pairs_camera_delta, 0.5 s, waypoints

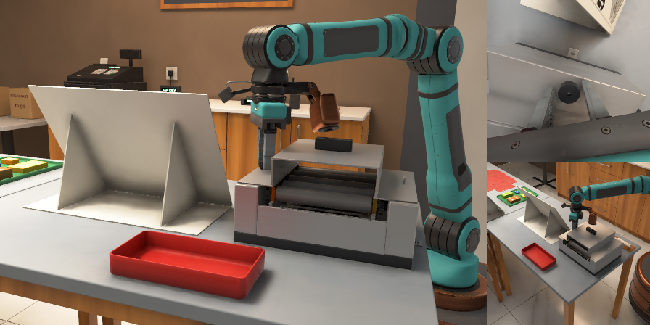R 44 -2 892, -3 98 21, -18 -21 96, 39. Camera 296, 3 -98 -21

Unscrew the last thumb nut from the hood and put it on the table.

position x=+0 y=+0 z=+0 rotation rx=-1.5 ry=+63.7 rz=+13.7
